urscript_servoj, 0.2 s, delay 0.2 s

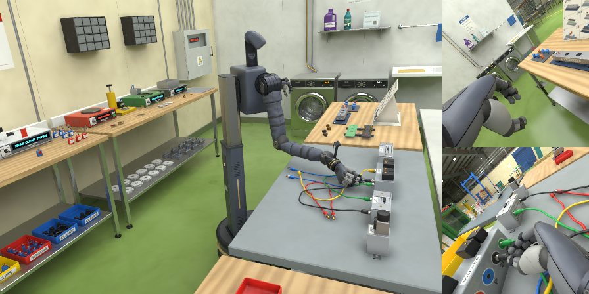R joints 4 5 68 84 -50 -22 130, 275 -769 51, 66 -69 -31, -72 -69 0, 1, tips 16 39 125, 21 56 125, 4 54 124, -10 40 66, -21 39 59. L joints 4 44 8 133 13 -88 46, 488 409 243, 32 14 -94, -81 -47 -35, 33, tips 15 -23 124, 23 -71 125, 6 -70 126, -10 -40 66, -21 -39 59. Torso joints 791. Base. Camera -712 -2030 778, 24 91 -33, 96 -28 -8
servoj([0.0725, 0.0910, 1.1803, 1.4632, -0.8791, -0.3858, 2.2614]) # right
rq_move(251) # right
set_thumb([0.016, 0.039, 0.125]) # right
set_index([0.021, 0.056, 0.125]) # right
set_middle([0.004, 0.054, 0.124]) # right
set_ring([-0.010, 0.040, 0.066]) # right
set_little([-0.021, 0.039, 0.059]) # right
servoj([0.0716, 0.7759, 0.1355, 2.3153, 0.2228, -1.5433, 0.7947]) # left
rq_move(168) # left
set_thumb([0.015, -0.023, 0.124]) # left
set_index([0.023, -0.071, 0.125]) # left
set_middle([0.006, -0.070, 0.126]) # left
set_ring([-0.010, -0.040, 0.066]) # left
set_little([-0.021, -0.039, 0.059]) # left
set_torso([0.791])
set_base([0.000, 0.000, 0.0000])

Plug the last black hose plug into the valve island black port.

servoj([0.1356, 0.1210, 1.1955, 1.3990, -0.9437, -0.3613, 2.2780]) # right
rq_move(255) # right
set_thumb([0.016, 0.039, 0.124]) # right
set_middle([0.004, 0.050, 0.121]) # right
set_little([-0.020, 0.039, 0.059]) # right
servoj([0.0810, 0.7750, 0.1244, 2.3119, 0.2182, -1.5472, 0.7958]) # left
rq_move(169) # left
set_index([0.024, -0.071, 0.125]) # left
set_little([-0.022, -0.039, 0.059]) # left
set_base([0.000, 0.000, -0.0002])
